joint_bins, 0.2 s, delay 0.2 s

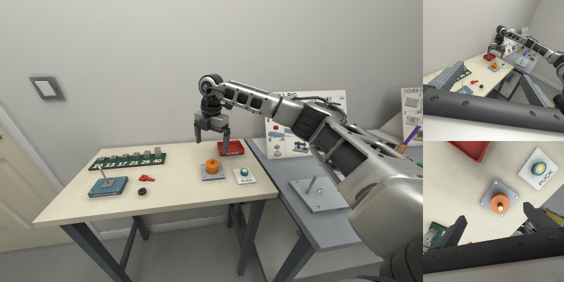R joints 92 41 -79 79 -91 102 101, 521 -241 120, 0 1 -100, -89 -46 0, 110. L joints 53 50 3 94 -58 91 -31, 431 265 355, 25 -95 -19, -97 -25 -1, 110. Torso joints 353. Base. Head -27 31. Camera 121 -41 400, 77 -39 -51, -45 -89 0

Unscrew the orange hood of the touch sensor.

122 134 127 141 126 123 162 167 128 128 128 128 128 128 128 255 128 128 128 128 128 128
